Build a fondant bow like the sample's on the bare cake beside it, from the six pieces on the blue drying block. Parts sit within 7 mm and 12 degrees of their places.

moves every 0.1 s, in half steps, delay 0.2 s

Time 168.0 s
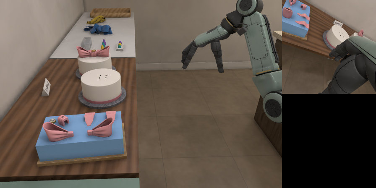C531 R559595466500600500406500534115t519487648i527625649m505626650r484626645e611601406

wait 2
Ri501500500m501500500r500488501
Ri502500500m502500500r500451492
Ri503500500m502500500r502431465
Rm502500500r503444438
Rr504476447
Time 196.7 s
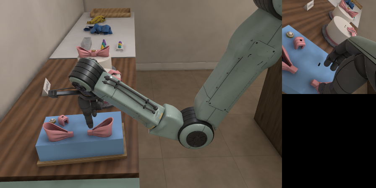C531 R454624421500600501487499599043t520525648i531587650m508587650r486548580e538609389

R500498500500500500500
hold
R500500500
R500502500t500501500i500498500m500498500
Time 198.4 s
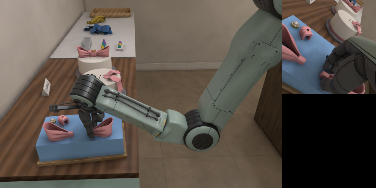C531 R454634419500600500488500599024t519534648i530578650m508578650r487548580e541610388

Rt500504500i500495500m500495500
Rt500504500i500495500m500495500
Rt500504500i500495500m500495500
Rt500501500i500495500m500500499
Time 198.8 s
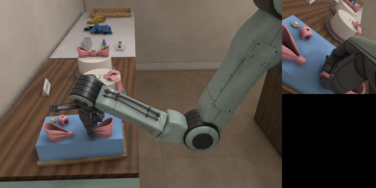C531 R454634419500600500488500599015t519538648i531572650m508572650r487548580e541610388

Rt500499500i500495500m500501499
Rt500503499i500499499m500497499
Rt501508498i499498499m500495499r500500498
Rt501511497i499497498m500494498r500500496
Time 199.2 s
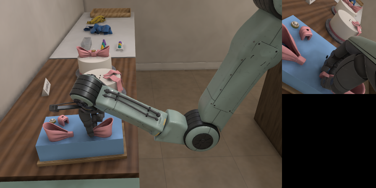C531 R454634419500600500488500599012t519538649i531567651m508571650r487548580e541610388

Rt501511497i499496498
R501498499i499495498m499495498r500500496
R500484500r500500497
R500470500r500500497
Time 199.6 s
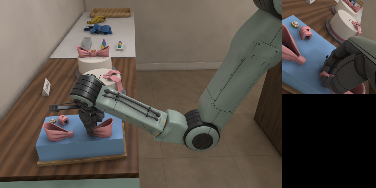C531 R454634419500600500488500599009t520541648i530568650m508570650r487548575e541610388

R499464507500496500500r500501497
R498468517500492500500
R497472543500484500500r500501497
R496476568500474500500
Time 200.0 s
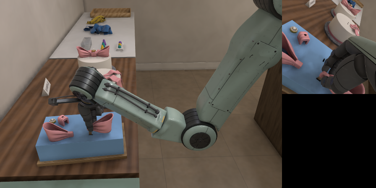C531 R454628420500600500486500599009t520541648i530568650m508570650r487549572e540610389

R495480584500468500500r500501497
R494484591500464500500
R494488594500464500500
R494488594501464501500m500494498r500501499
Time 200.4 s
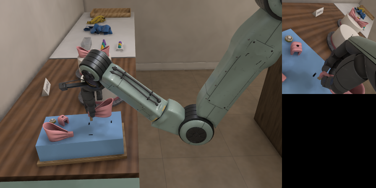C531 R453623436500600500466500594009t520541648i530568650m508570650r487550568e540610394

R491488594501462501500
R491490594501464501500
R494492594500464503500
R494492594500464503500
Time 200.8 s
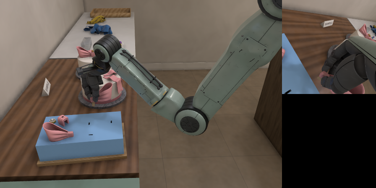C531 R452620457501600500440501580009t520541648i530568650m508569650r487551567e540609404

R493494595501464501500
R491494594501464501500
R491494594501464501500
R493496595500462500500
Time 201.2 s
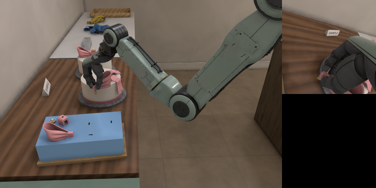C531 R450619480500600500418500558009t520540648i530568650m508569650r487551567e536603420

R494498594499462501500
R493498593500464503500
R494498585501468501500
R493500577501470501500
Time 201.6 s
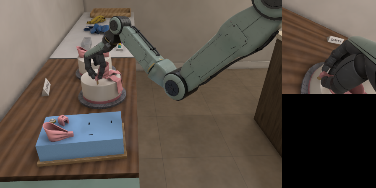C531 R449618499500600500406500535009t520540648i530568650m508569650r487551567e533595433

R493502568500472503500
R495502557499478501500
R496504550500480500500
R497506548501482501500t500509498i500496499m499494497
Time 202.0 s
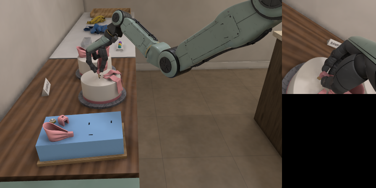C531 R448618516500600500401500513009t520540648i530568650m508569650r487551567e530582449

R495508541501484501500
R496512534501486501500
R499510523501492501500
R499504510
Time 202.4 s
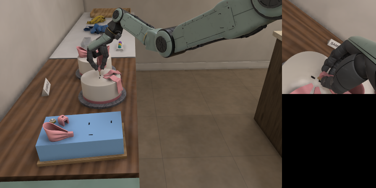C531 R447620526500600499400500499009t520540649i531568650m508569650r487551567e527568460

hold
hold
hold
hold
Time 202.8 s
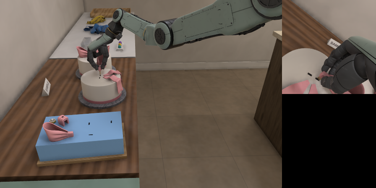C531 R447621528499600500400499497009t520540649i531568650m508569650r487551567e526562463

R499500499504492498500
R498502496508486499500
R498506496506490500500
R500510497
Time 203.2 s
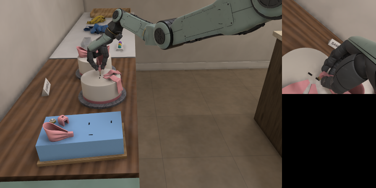C531 R446621528500600502400500493009t520540649i531568650m508569650r487551567e526561463

R499508501
R500510500
hold
hold
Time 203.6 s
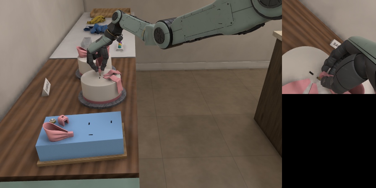C531 R446624527500600504400500490009t520540649i531568650m508569650r487551567e525561463

R500500500
hold
R500502500
R500508500
R500516500
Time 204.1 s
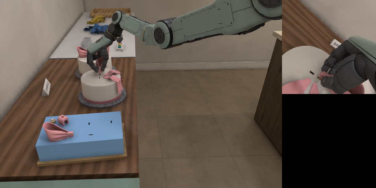C531 R446624527500600504400500490009t520540649i531568650m508569650r487551567e525561463

R500516500
R500514500
hold
hold
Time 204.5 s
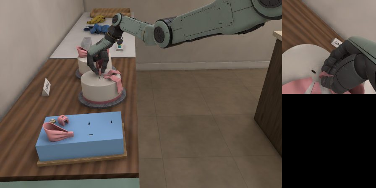C531 R446627527500600503400500491009t520540649i531568650m508569650r487551567e525560463

hold
hold
R500502500t500507498i499497499m500495498
Rt500502499i500499499m500498499
R500500500t500499500i500501500m500501500
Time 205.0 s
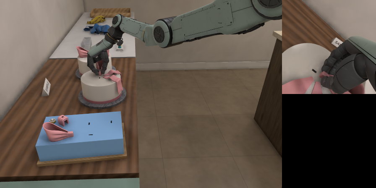C531 R446628527500600504400500491009t520540649i531568650m508569650r487551567e525560463

hold
R500498500i500501500m500501500
R500494500t500499500i500501500m500501500
R500484500t500497500i500503500m500503500
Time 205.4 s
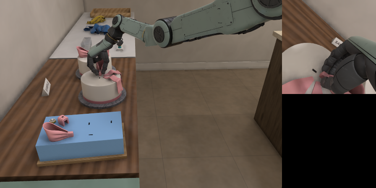C531 R446628528500600504400500491012t520538649i531569650m508571650r487551567e525560463

R500476497t500493500i500508500m500507500r500499504
R499472489500502500500t500495500i500508500r500498506
R497474479500508500500t500499500r500499506
R497480468500514500500t500501500r500499507
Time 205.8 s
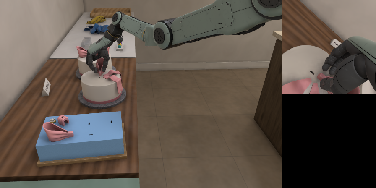C531 R446624527500600504400500491022t519534649i531575650m508576650r487551570e525561463

R496488459500516500500r500499506
R496494454500518500500
R494494447499520499500r500499502
R493494438499524499500
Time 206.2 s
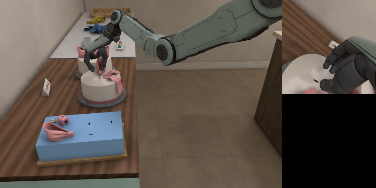C531 R445620520500600504400499501025t519534649i531578650m508578650r487549578e527573455

R492494431497528500500r500500501
R492496421497532500500
R492498410499534499500
R490500406500536500500
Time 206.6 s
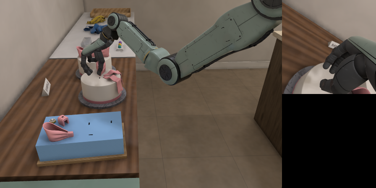C531 R444619505500600503402499522025t519534649i531578650m508578650r487548580e529586443

R490500406500538500500
R490500406499538499500
R489500407499538499500
R489502407499538499500
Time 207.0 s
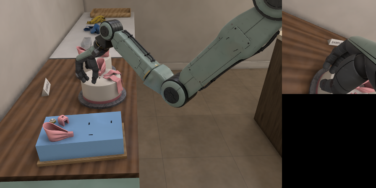C531 R442618484500600503413499549025t519534649i531578650m508578650r487548580e531598426

R490504406497536500500
R490504406497536500500
R490504406499538499500
R489506407499538499500
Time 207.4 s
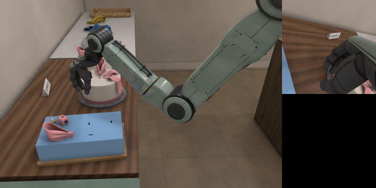C531 R440619463500600501431499572025t519534649i531578650m508578650r487548580e531603412

R489508407499538499500
R490508406499536499500
R490508406500536500500
R489512407500538500500
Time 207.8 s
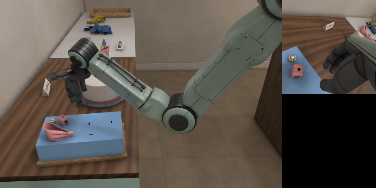C531 R437620442500600501455500589025t519534649i531578650m508578650r487548580e529604401

R489516410497536500500
R491518428497528500500
R496520451499518499500
R498512475499510499500
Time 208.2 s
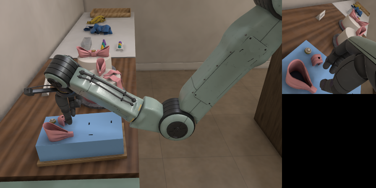C531 R435623422500600500481500598025t519534649i531578650m508578650r487548580e524602391

hold
R500500500
hold
R500502500
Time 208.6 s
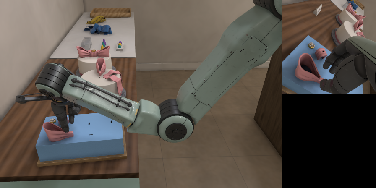C531 R435625417500600500488500599025t519534649i531578650m508578650r487548580e522601387

R500510500
R500522500
R500530500
R500534500
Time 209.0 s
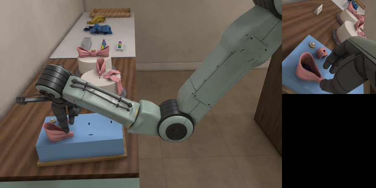C531 R435627417500600500488500599025t519534649i531578650m508578650r487548580e522601388

R500528500
R500520500
R500510500
R501504501
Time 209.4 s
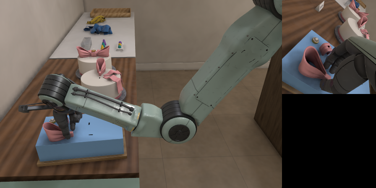C531 R435633417500600500488500599025t519534649i531578650m508578650r487548580e524602388

hold
hold
Rt500502500i500499500m500498500
Rt500505500i500496500m500495500
Rt500505500i500495500m500494500
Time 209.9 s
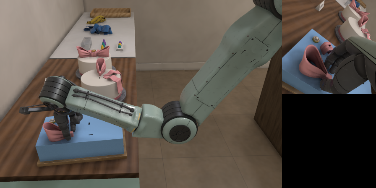C531 R435634417500600500488500599025t519534649i531578650m508578650r487548580e525603388

Rt500505500i500495500m500494500
Rt500505500i500495500m500494500
Rt500505500i500495500m500494500
Rt500500499i499500500m500494500
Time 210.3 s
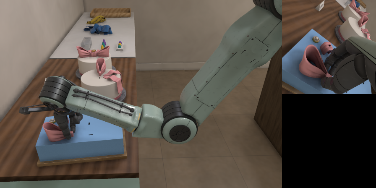C531 R435634417500600500488500599013t520540649i531573650m508571650r487548580e525603388

Rt500505498i499498499m500498498
Rt501509497i499497498m500498497r500500497
Rt501513496i499495498m500497497r500500496
R500498500t501511497m500496498
